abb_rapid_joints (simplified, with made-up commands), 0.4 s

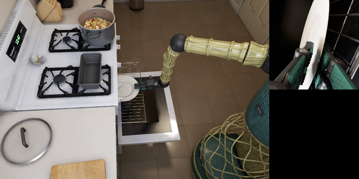R joints 81 32 0 81 -32 80 95, 746 -558 255, 98 -1 -20, -20 1 -98, 15. Torso joints 639. Camera 866 452 1628, -6 -58 -81, -100 7 2
MoveAbsJ [80.6,31.7,-0.1,80.6,-31.7,79.7,95.3], v10, fine, tool0;
g_MoveTo 15.0;
Set_torso [639.0];

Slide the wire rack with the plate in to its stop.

MoveAbsJ [80.8,33.5,-1.1,85.9,-33.2,84.5,93.5], v150, fine, tool0;
